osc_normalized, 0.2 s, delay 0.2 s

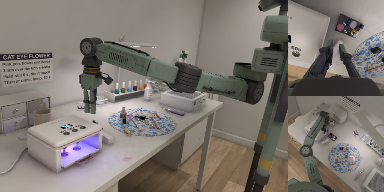R 777 345 133, 1 -4 -100, 18 -98 4, 16. Base. Camera 233 1060 458, 39 -88 -28, -90 -43 9

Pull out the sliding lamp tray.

[-0.213, 0.259, 0.005, -0.044, -0.028, 0.408, 0.73, 0.000, 0.000, 0.000]
